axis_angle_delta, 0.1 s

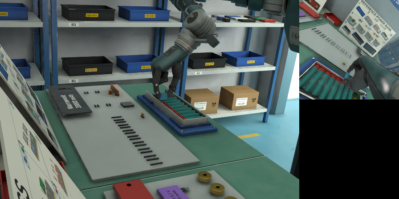R 501 -101 73, 1 1 -100, 100 0 1, 9, tips 15 31 124, 16 65 125, 6 44 63, -10 42 56, -22 42 51. Base. Camera 987 770 419, -42 -84 -35, -90 43 7

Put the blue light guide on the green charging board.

position: -2.2 -4.7 0.0; rotation: 0.94 0.18 -0.29 0.1; gripper: 0.0; thumb: 0.1 1.1 -0.3; index: 0.1 -1.0 -0.3; middle: 0.0 0.0 0.0; ring: 0.0 0.0 0.0; little: 0.1 -0.1 0.1
base: 0.0 0.0 0.0
